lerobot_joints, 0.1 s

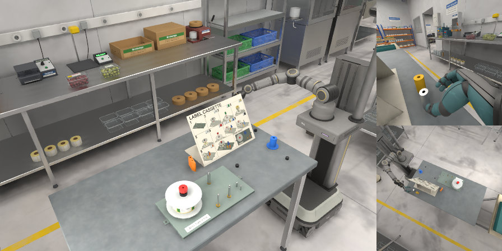R joints -84 -83 -108 75 -44 22 22, 506 -419 85, 61 43 -67, 57 -82 -1, 41, tips 13 12 104, 18 66 106, 3 66 106. Torso joints 579. Base. Camera 1603 802 1062, -45 -70 -55, -83 56 -4
{"j1.pos": -83.6, "j2.pos": -82.5, "j3.pos": -107.6, "j4.pos": 74.6, "j5.pos": -44.1, "j6.pos": 22.1, "j7.pos": 22.3, "grip.pos": 51, "thumb_x.pos": 12.6, "thumb_y.pos": 12.4, "thumb_z.pos": 104.5, "index_x.pos": 17.6, "index_y.pos": 65.8, "index_z.pos": 105.7, "middle_x.pos": 3.3, "middle_y.pos": 65.6, "middle_z.pos": 105.7, "t1.pos": 579.4, "forward.pos": 0.0, "left.pos": 0.0, "turn_left.pos": 0.0}

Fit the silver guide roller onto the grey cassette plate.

{"j1.pos": -87.0, "j2.pos": -83.1, "j3.pos": -108.2, "j4.pos": 69.9, "j5.pos": -40.2, "j6.pos": 22.6, "j7.pos": 19.2, "grip.pos": 50, "thumb_x.pos": 12.5, "thumb_y.pos": 12.6, "thumb_z.pos": 104.5, "index_x.pos": 17.7, "index_y.pos": 66.3, "index_z.pos": 105.6, "middle_x.pos": 3.3, "middle_y.pos": 65.5, "middle_z.pos": 105.7, "t1.pos": 578.5, "forward.pos": 0.0, "left.pos": -0.2, "turn_left.pos": 0.0}
